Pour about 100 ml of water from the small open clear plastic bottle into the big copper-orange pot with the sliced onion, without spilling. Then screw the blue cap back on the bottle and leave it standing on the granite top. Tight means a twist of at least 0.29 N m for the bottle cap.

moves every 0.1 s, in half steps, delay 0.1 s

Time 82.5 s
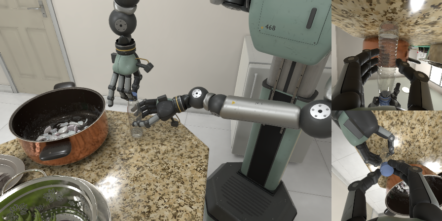C536 R469607418499600499452499412022t500480644i523511646m500520646r477578645e485523489 L472634418406534497503500400037t500529645i523476646m500474646r477474646e598597369

hold
hold
hold
hold
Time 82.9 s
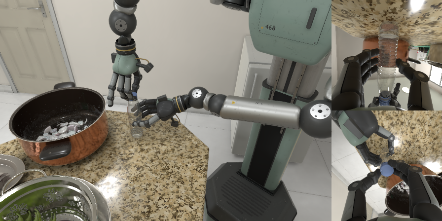C536 R469607418499600499452499412022t500480644i523511646m500520646r477578645e485523489 L472634418406534497503500400037t500529645i523476646m500474646r477474646e598597369

hold
Lt500479492m500508499
hold
hold
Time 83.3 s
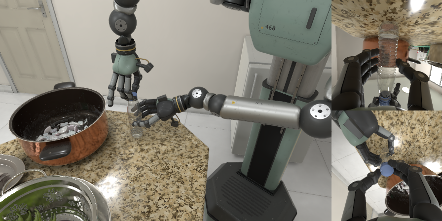C536 R469607418499600499452499412022t500480644i523511646m500520646r477578645e485523489 L472634418406534497503500400037t500529645i523476646m500474646r477474646e598597369

hold
hold
hold
hold
